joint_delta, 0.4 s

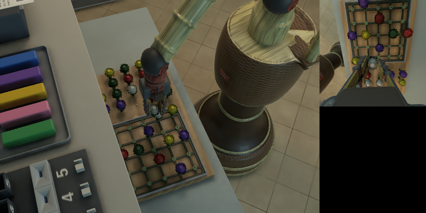R joints -8 17 28 90 0 45 -71, 605 85 166, -1 -1 -100, 98 -18 -1, 33. Torso joints 256. Camera 941 637 1272, -28 -43 -86, -86 51 2

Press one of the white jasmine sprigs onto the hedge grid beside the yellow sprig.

R441590480408506518556492
